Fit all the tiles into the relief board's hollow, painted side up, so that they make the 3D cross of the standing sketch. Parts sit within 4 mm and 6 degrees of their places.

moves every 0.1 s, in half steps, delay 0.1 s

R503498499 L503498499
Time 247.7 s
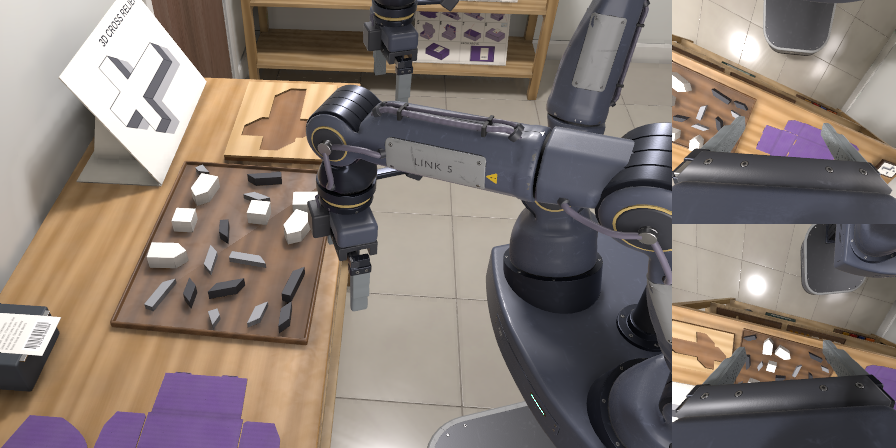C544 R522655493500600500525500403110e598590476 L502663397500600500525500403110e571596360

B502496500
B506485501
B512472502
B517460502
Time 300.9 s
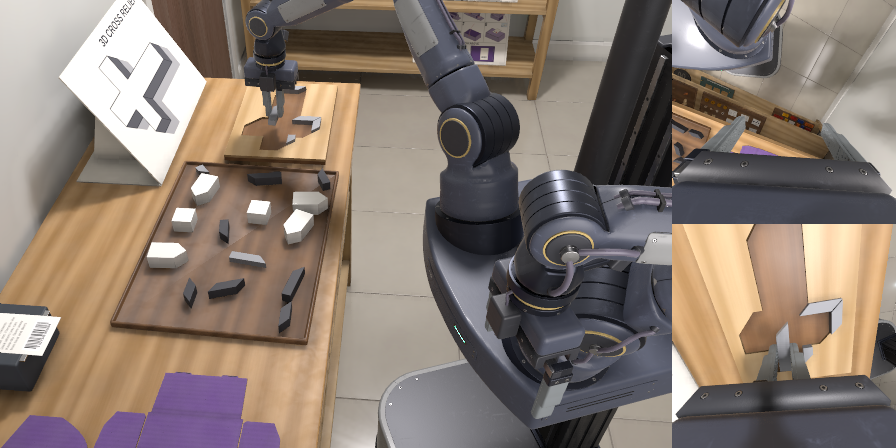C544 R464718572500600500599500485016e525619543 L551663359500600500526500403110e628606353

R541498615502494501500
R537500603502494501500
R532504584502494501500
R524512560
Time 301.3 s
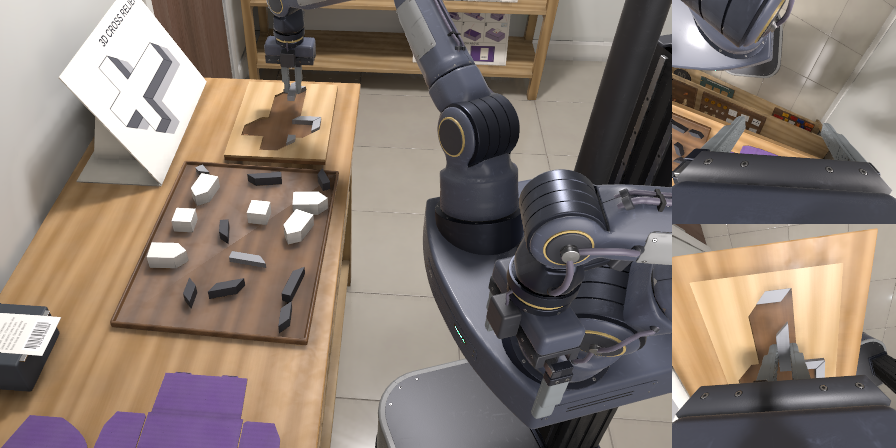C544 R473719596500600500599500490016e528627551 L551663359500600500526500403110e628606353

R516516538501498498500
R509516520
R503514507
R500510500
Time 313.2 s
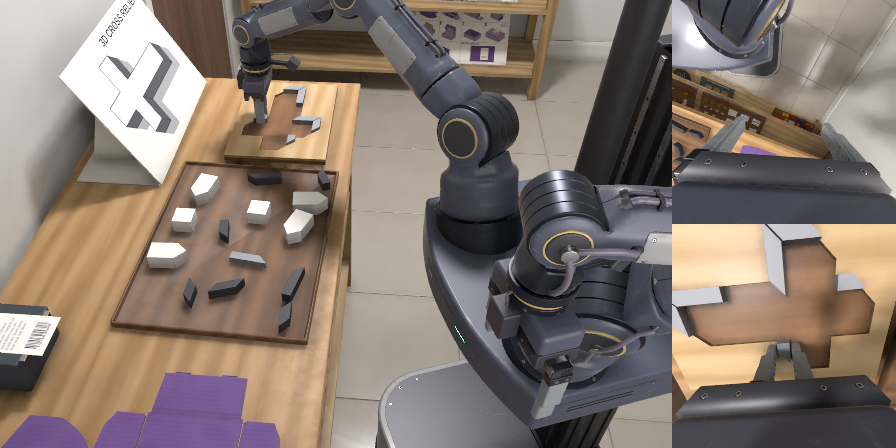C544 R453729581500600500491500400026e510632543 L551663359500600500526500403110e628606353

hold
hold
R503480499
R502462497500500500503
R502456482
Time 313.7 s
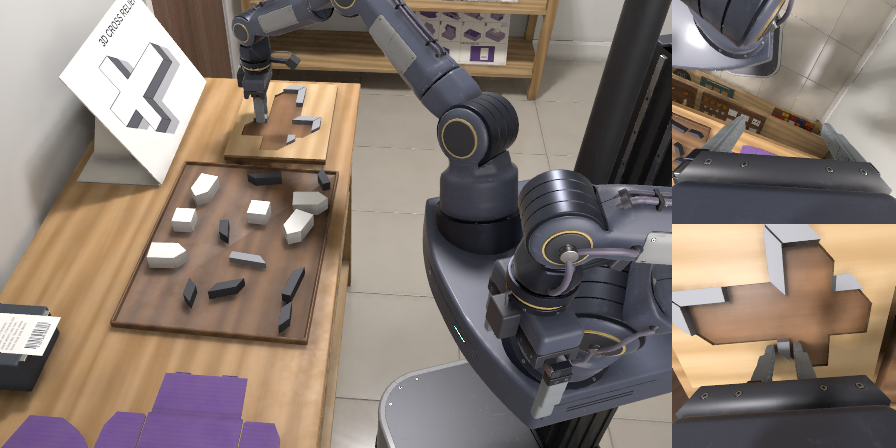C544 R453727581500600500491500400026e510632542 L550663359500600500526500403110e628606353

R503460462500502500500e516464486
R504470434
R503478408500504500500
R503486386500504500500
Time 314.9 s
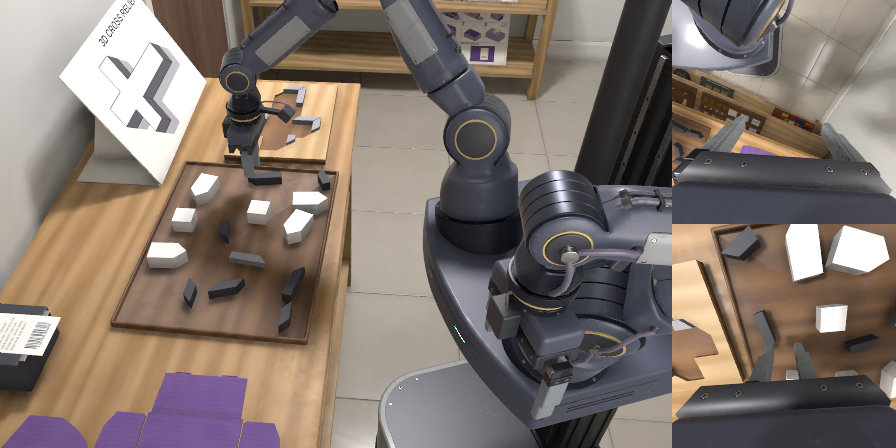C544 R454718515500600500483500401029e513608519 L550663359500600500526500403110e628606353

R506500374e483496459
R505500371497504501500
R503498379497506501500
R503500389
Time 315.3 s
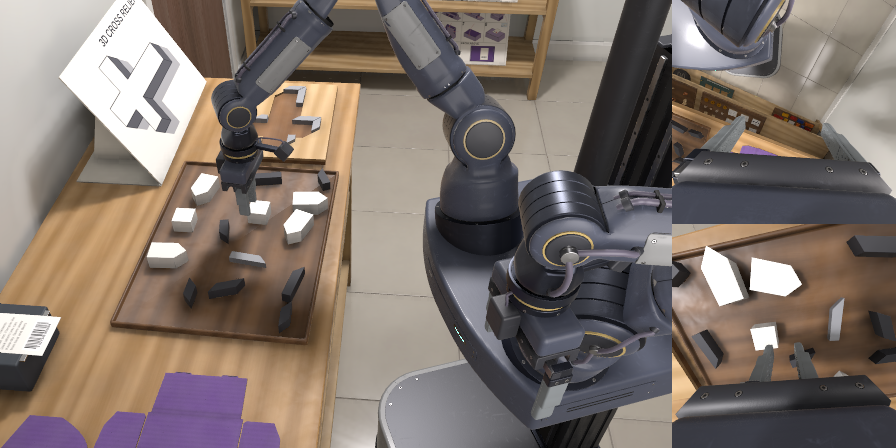C544 R455718490500600500480500402029e510607509 L550663359500600500526500403110e628606353

R504506406500502500500
R504514434500502500500
R501518456
R501520479
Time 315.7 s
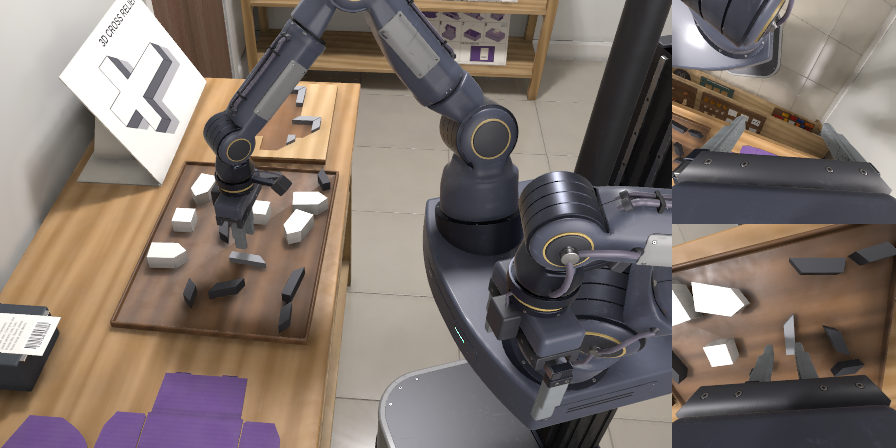C544 R455721468500600500477500403029e505608498 L550663359500600500526500403110e628606353

R503518495
R503512502
R501506503
hold
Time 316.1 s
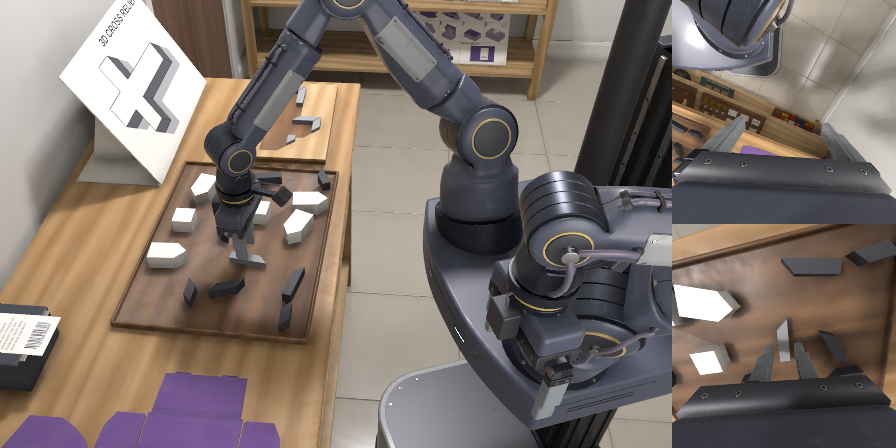C544 R456724466500600500477500403029e502610496 L551663359500600500526500403110e628606353

R500500500
hold
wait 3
R502500504
hold
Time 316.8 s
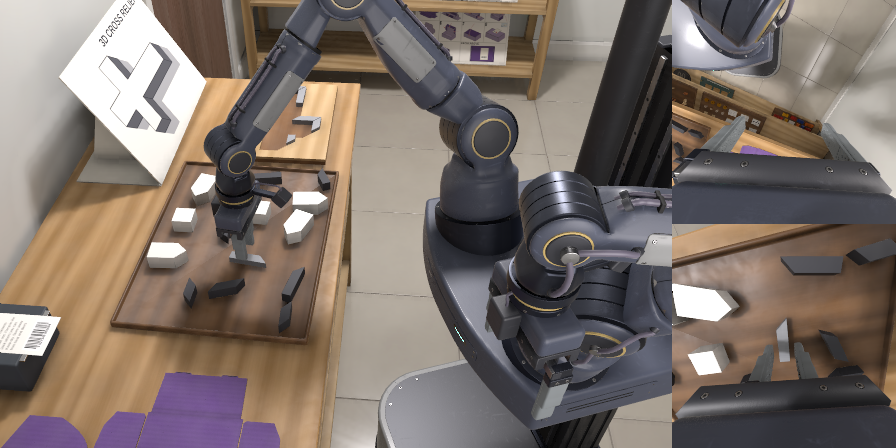C544 R455724466500600500477500403029e502610496 L551663359500600500526500403110e628606353

hold
hold
R502506501
R502514504
R502520504
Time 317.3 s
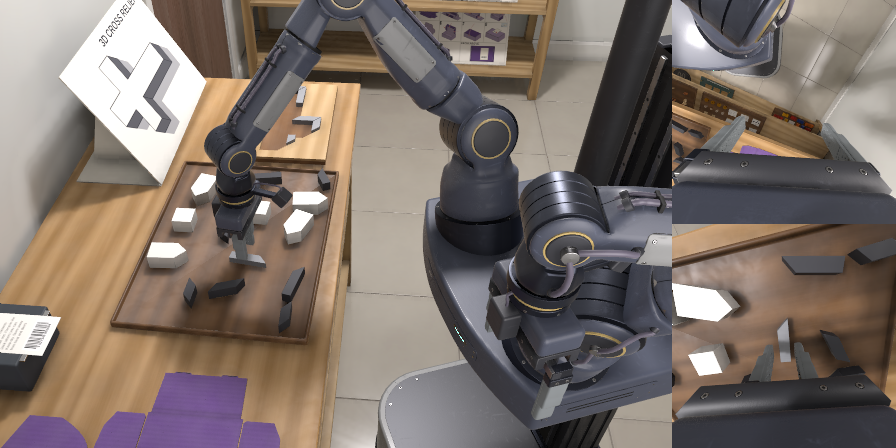C544 R455725467500600500478500403029e502610496 L551663359500600500526500403110e628606353

R502524501
R503518499
R500510500
hold
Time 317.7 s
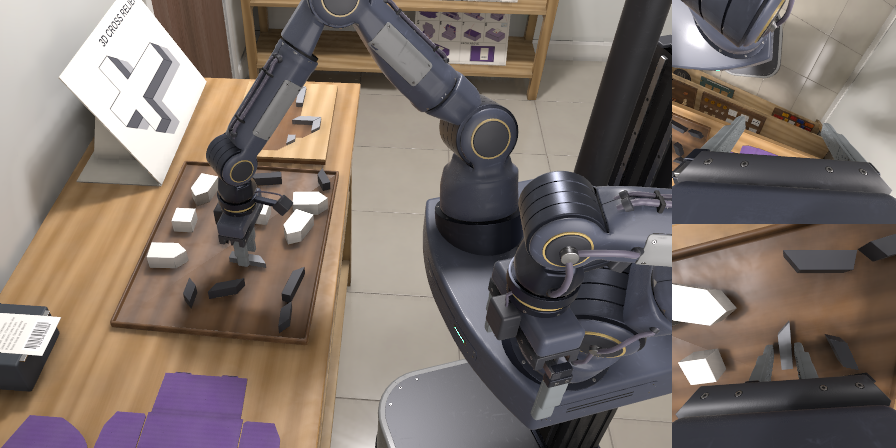C544 R456730467500600500477500403029e499613495 L550663359500600500526500403110e628606353

hold
R502498501500500500480
hold
hold
hold
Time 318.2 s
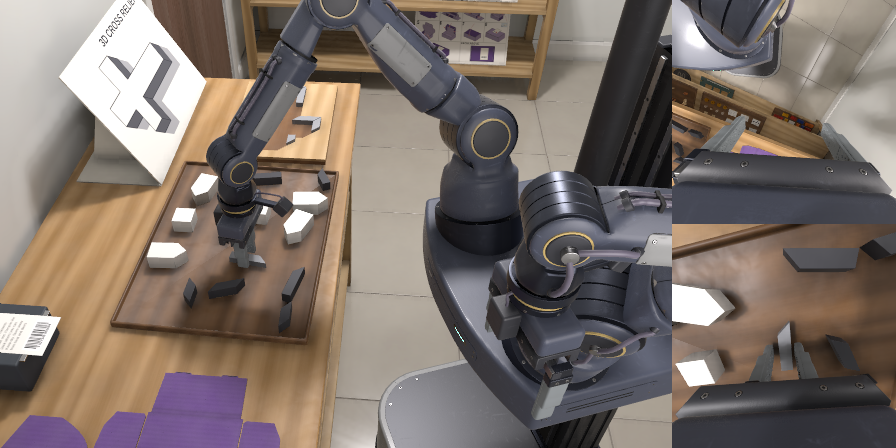C544 R455730467500600500477500403029e499613495 L551663359500600500526500403110e628606353

hold
hold
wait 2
R502488501
R502474501
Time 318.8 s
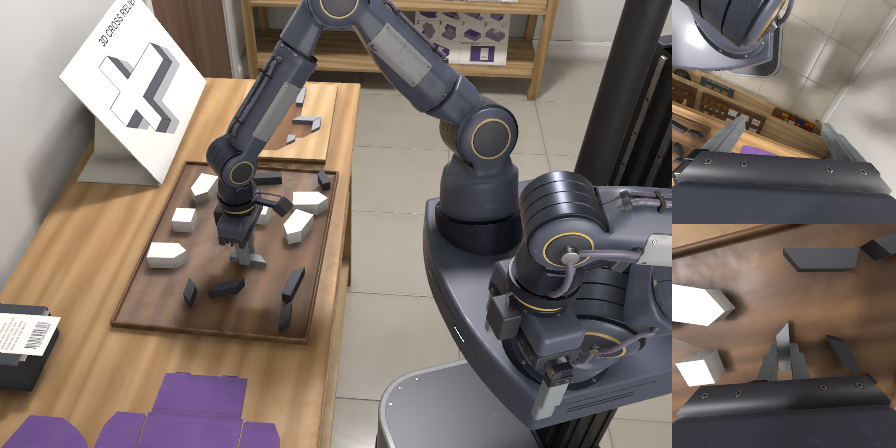C544 R455730467500600500477500403016e499613495 L551663359500600500526500403110e628606353

R503464499
R502460504500502500500
R504464517500506500500
R506470536500512500500
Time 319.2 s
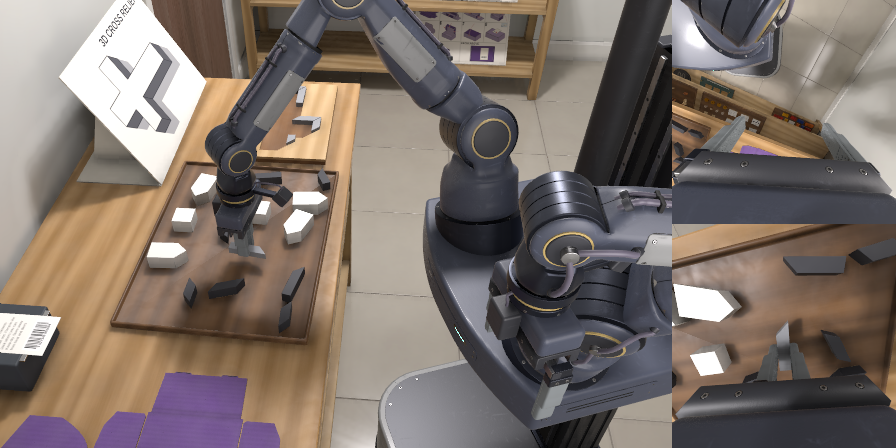C544 R456723467500600500477500403016e503609497 L551663359500600500526500403110e628606353

R510478563500522500500
R514486587500530500500
R516492607500536500500
R519496613500538500500
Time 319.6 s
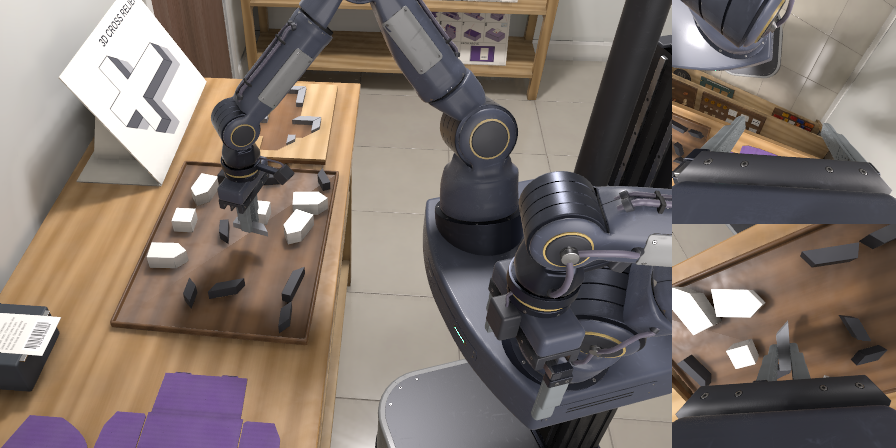C544 R457719480500600500462500408016e509605503 L551663359500600500526500403110e628606353

R518498618500540500500e530494547
R521498621501540498500
R521498621501540498500
R519498620502540501500
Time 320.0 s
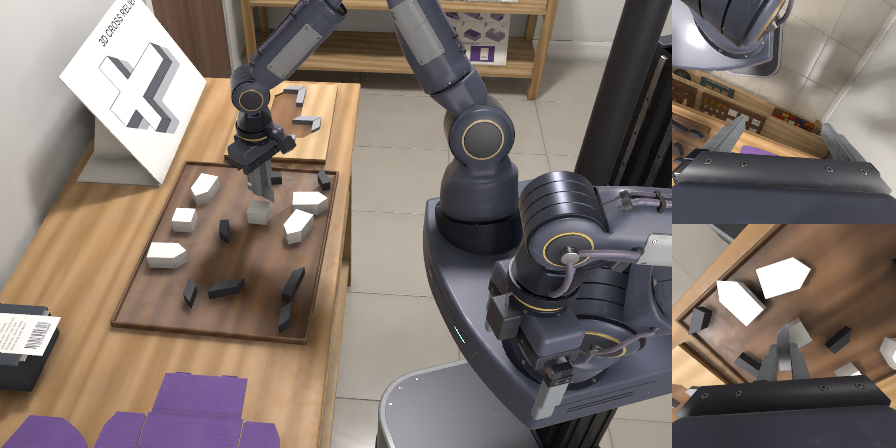C544 R461718506500600500436500423016e516604513 L551663359500600500526500403110e628606353

R519500620502542501500
R517500619500542500500
R517498619500540500500
R518498618502540501500
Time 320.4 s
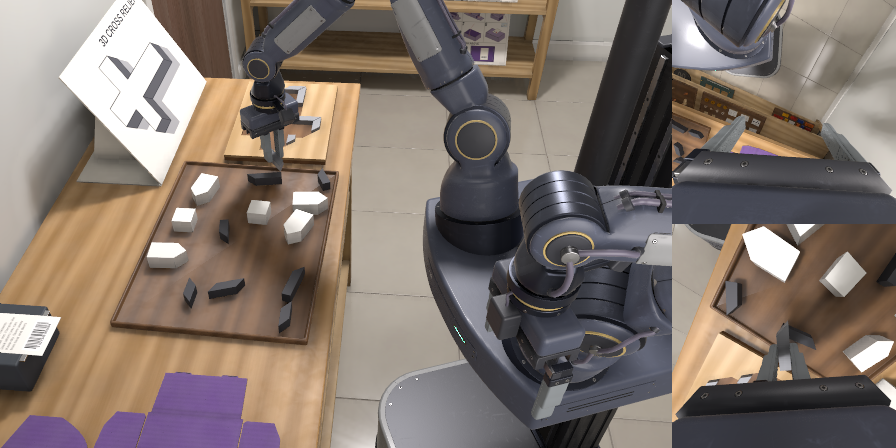C544 R465718532500600500415500447016e519604519 L551663359500600500526500403110e628606353

R519498620502542501500
R518500618500540500500
R520500619500540500500
R520500616502538501500
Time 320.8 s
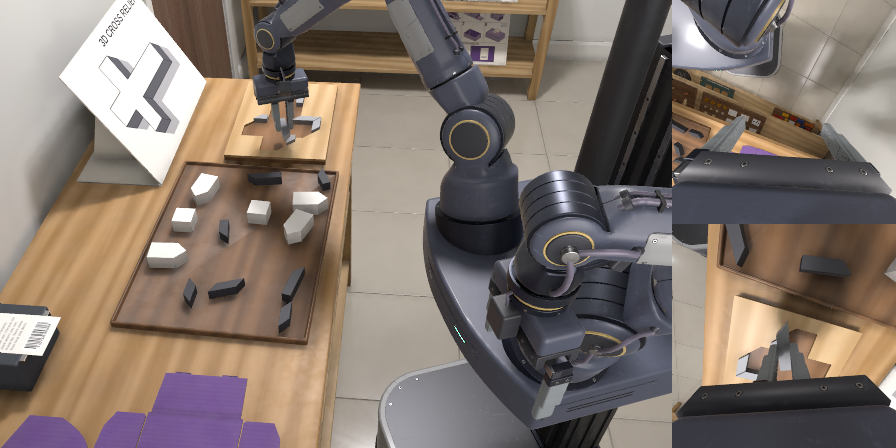C544 R469718559500600499403500475016e519609526 L551663359500600500526500403110e628606353

R516500602502534501500
R515504589500532500500
R510512563500522500500
R508518540503514499500
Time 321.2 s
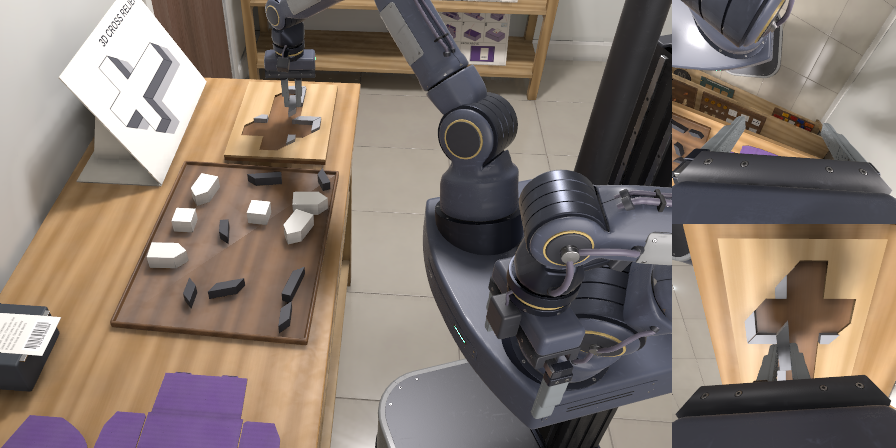C544 R473719582500600499400500502016e516616534 L551663359500600500526500403110e628606353

R504518519
R501514506
R500508500
R501504498499500502500
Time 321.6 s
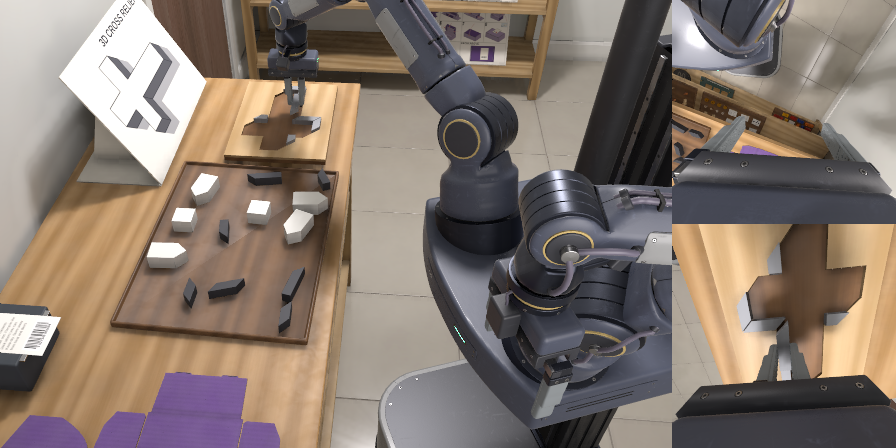C544 R474723587501600500400501509016e514621537 L551663359500600500526500403110e628606353

R501502498
hold
R501498498
hold
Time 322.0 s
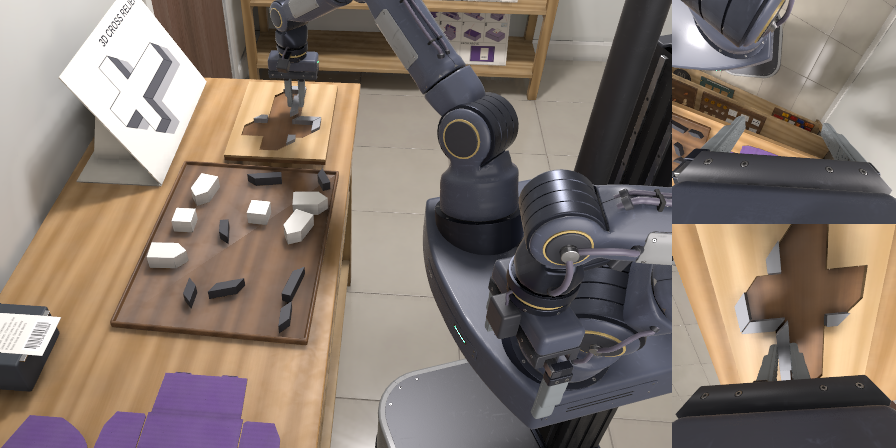C544 R474724587500600500400500509016e514621537 L551663359500600500526500403110e628606353

hold
hold
R501498498
R502498497
hold
R501498498
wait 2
R501500498
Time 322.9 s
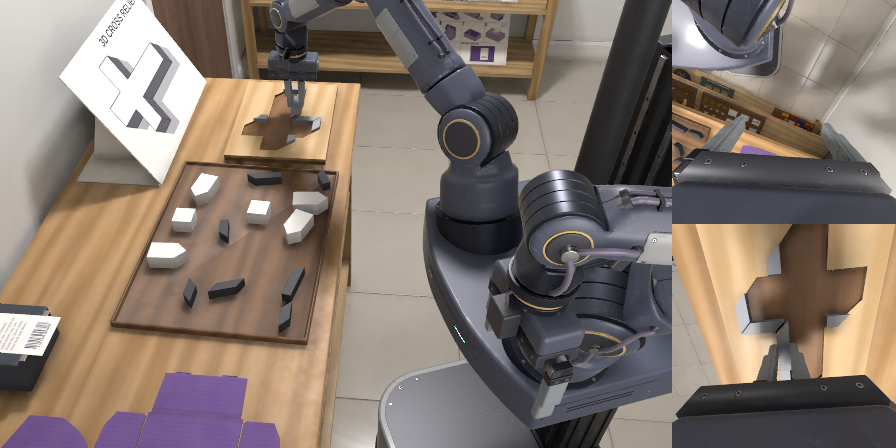C544 R473724587500600500400500509016e514621537 L551663359500600500526500403110e628606353

R503502499
R503506499
R500510500
R500516500
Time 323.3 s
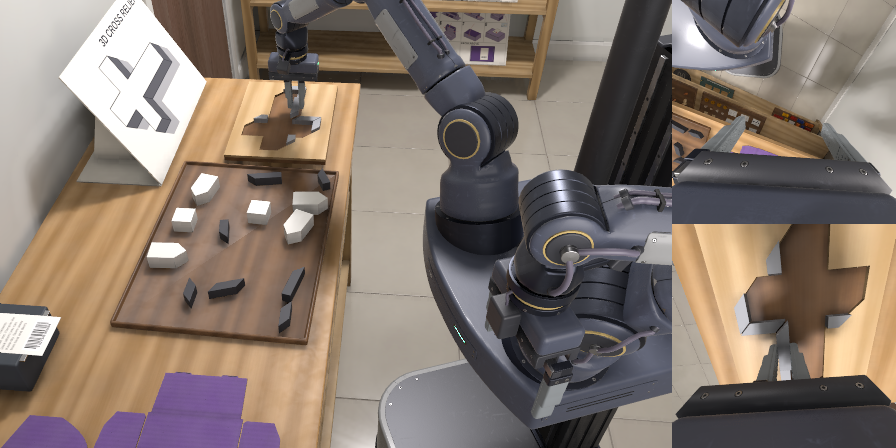C544 R474725587500600500400500509016e514621537 L551663359500600500526500403110e628606353

R503518499
R504512500
R506506501
R507504500
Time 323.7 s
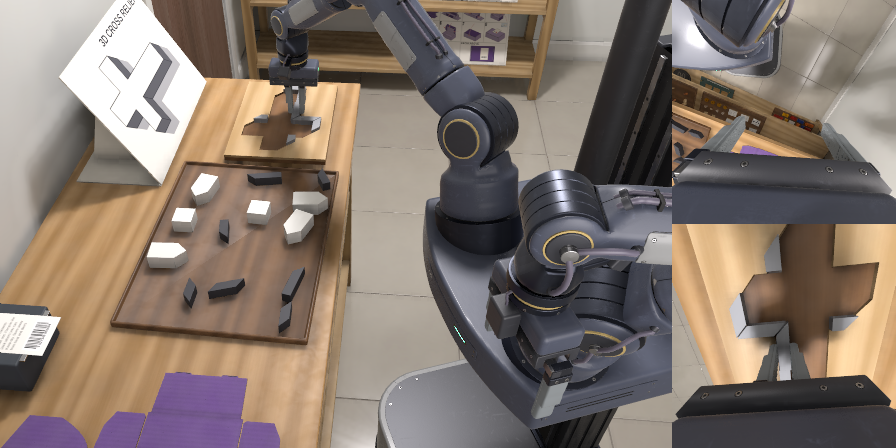C544 R474728587500600500400500509016e513623538 L551663359500600500526500403110e628606353

hold
R503500499
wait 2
R503500499500500500510
hold
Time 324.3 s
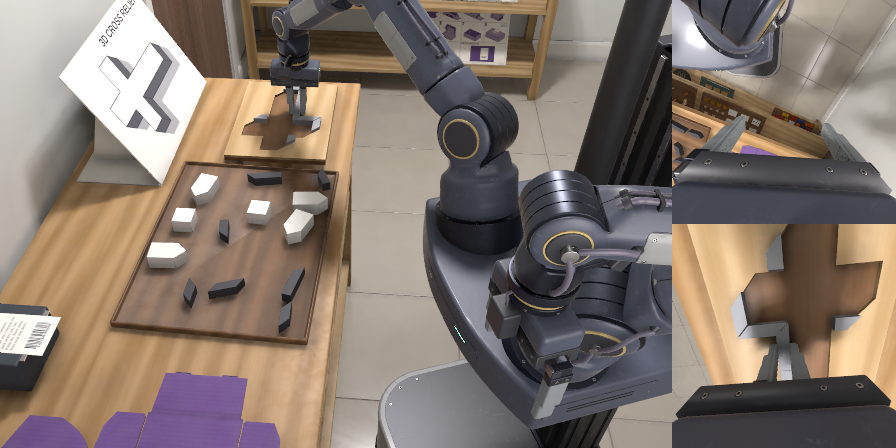C544 R474729587500600500400500509016e514623539 L551663359500600500526500403110e628606353

hold
hold
hold
hold
R500480500
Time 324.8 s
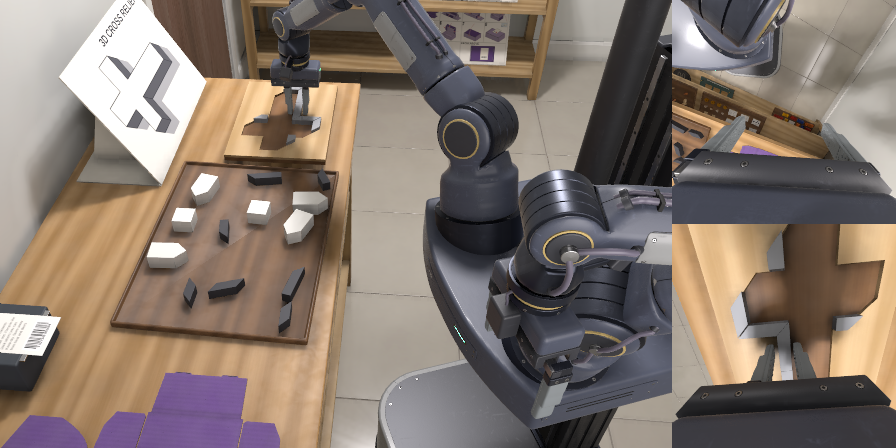C544 R475729587500600500400500509026e514623539 L551663359500600500526500403110e628606353

R499464497500500500503
R496456481e516472486
R489460460
R483470433
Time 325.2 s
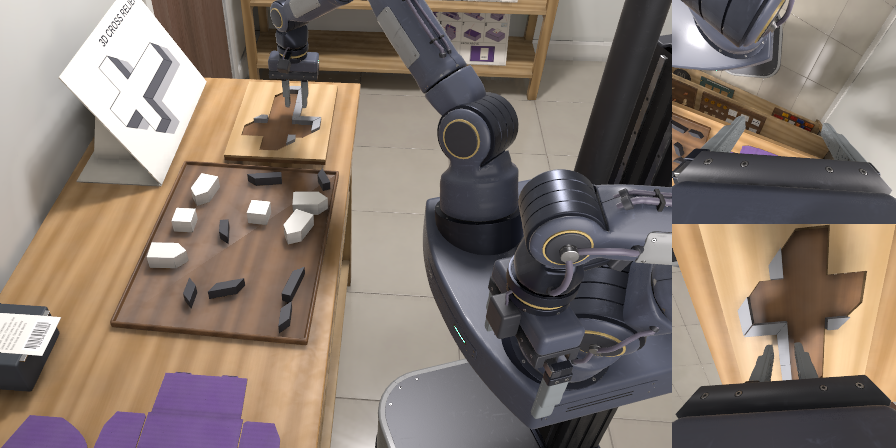C544 R474722585500600500400500509029e515620537 L551663359500600500526500403110e628606353

R476480407
R468486388
R466492377500502500500
R463496371
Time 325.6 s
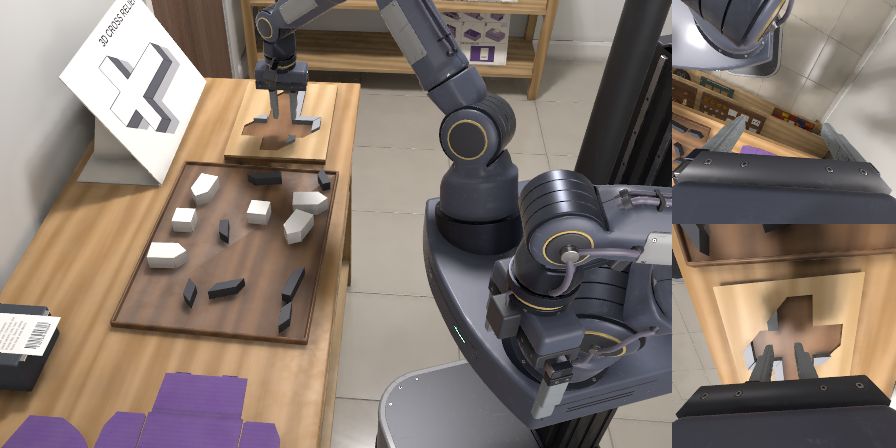C544 R467718564500600500400500509029e516612528 L551663359500600500526500403110e628606353

R464498373500502500500
R463498371
R465498375
R464500369
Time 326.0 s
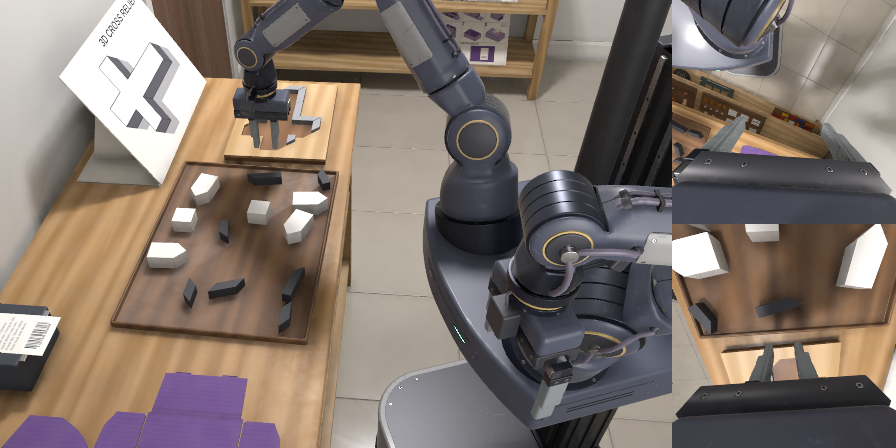C544 R459718535500600500401500510029e514607517 L551663359500600500526500403110e628606353

R465500372500502500500
R465498375
R463498371e472506450
R464498376
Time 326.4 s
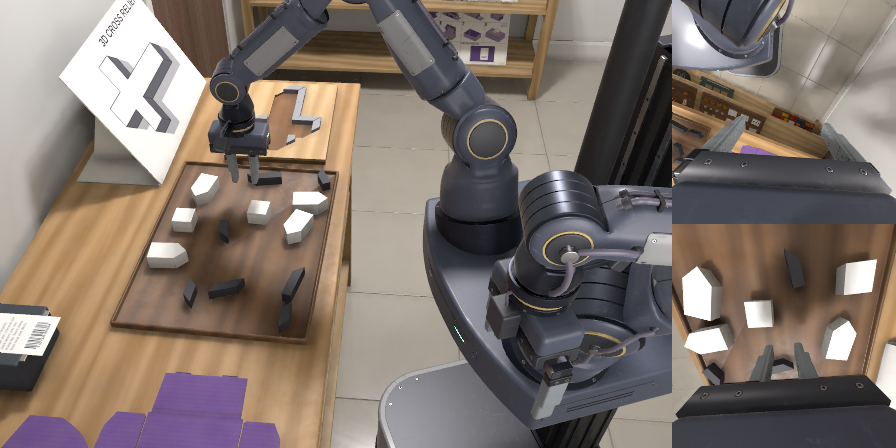C544 R451718507500600500401500511029e509606505 L550663359500600500526500403110e628606353

R463498371500502500500
R465498372
R464500373
R465500375497502501500
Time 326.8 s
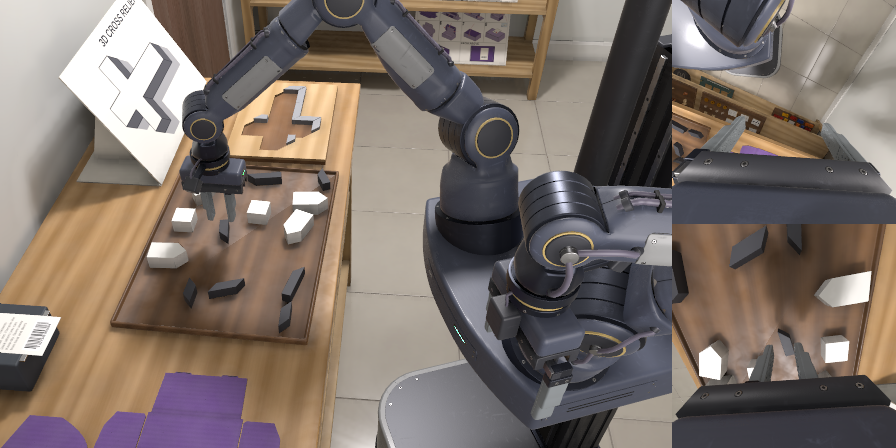C544 R442718479501600501401500512029e502609491 L550663359500600500526500403110e628606353

R465498375
R468500388
R473504408
R482508434
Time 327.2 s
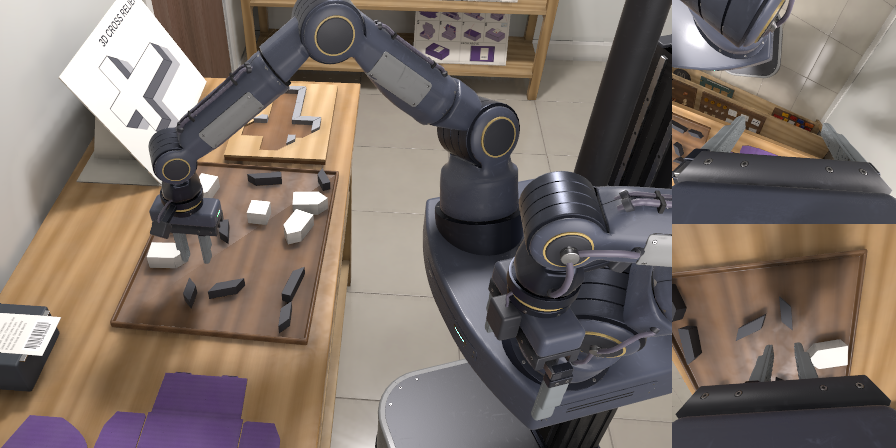C544 R435718456501600500401501513029e497616476 L551663359500600500526500403110e628606353

R488512455
R495514478
R499512494
R501508503
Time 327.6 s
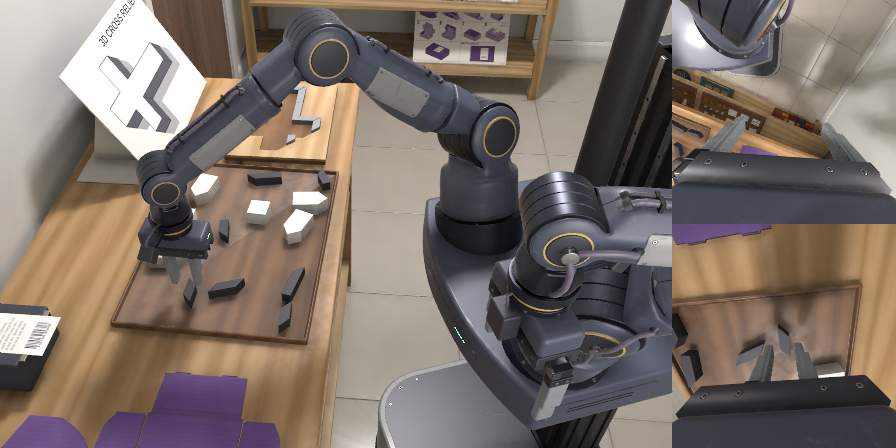C544 R432721445500600500401500513029e494621470 L551663359500600500526500403110e629606353

R501504503
hold
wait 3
R502500504
hold
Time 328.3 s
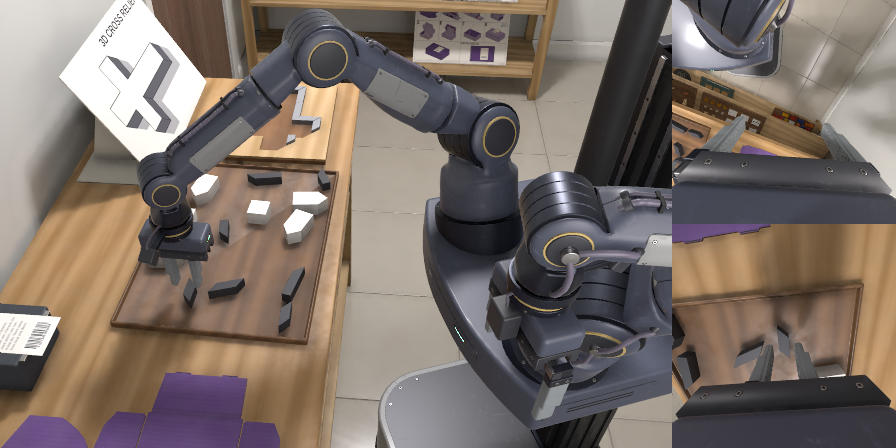C544 R432722445500600500401500513029e493621470 L551663359500600500526500403110e629606353

hold
hold
R501504503
R502512504
R503522502
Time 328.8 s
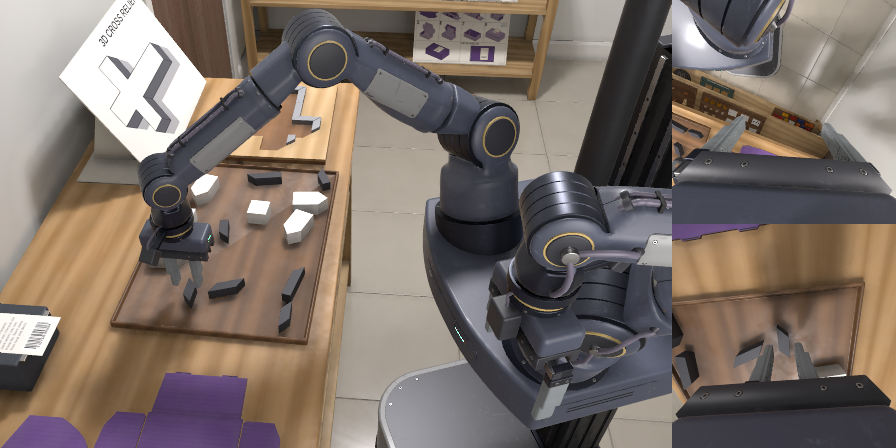C544 R432723445500600500401500513029e493622470 L551663359500600500526500403110e629606353

R502524501
R501518503
R501510503
R502504501
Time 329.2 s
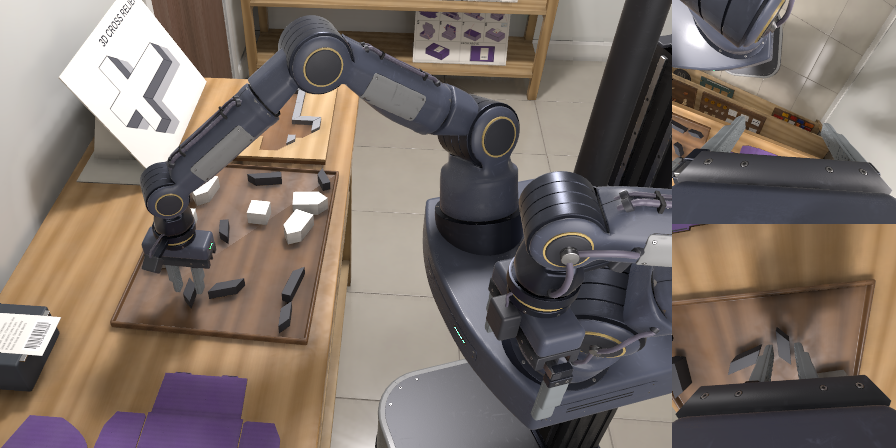C544 R432728446500600500401500513029e492624469 L551663359500600500526500403110e629606353

hold
R502498501500500500480
hold
hold
hold
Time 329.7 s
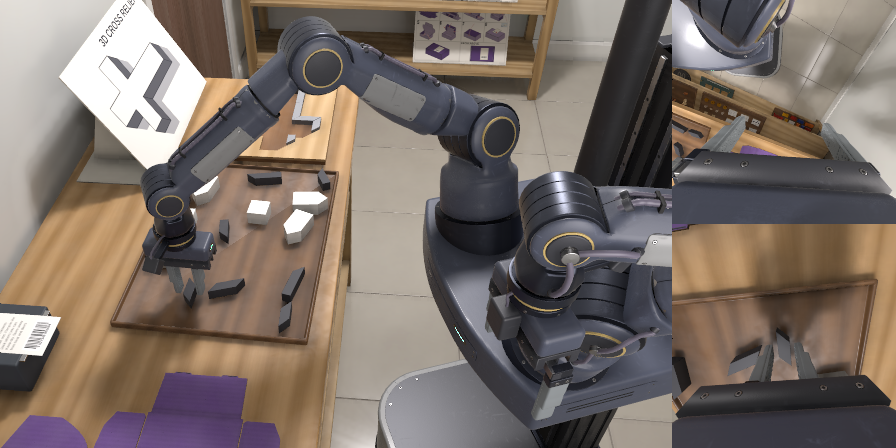C544 R432728446500600500401500513027e492624469 L551663359500600500526500403110e629606353

hold
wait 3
R500488500
R502476501
R502464501
